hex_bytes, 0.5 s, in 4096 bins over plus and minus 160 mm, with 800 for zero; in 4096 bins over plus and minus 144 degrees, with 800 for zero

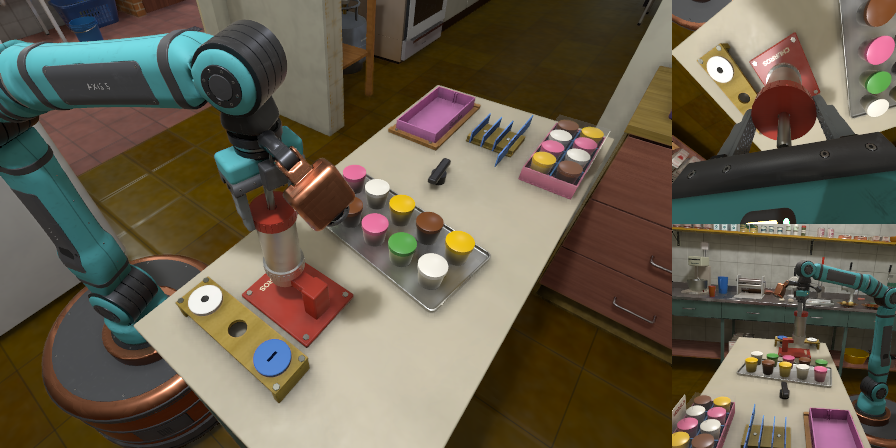R -114 413 423, 0 100 0, 82 0 58, 72. Base. Camera 642, -3 73 69, 100 4 0

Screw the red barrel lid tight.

7FC800806802801B4E5C0800800800
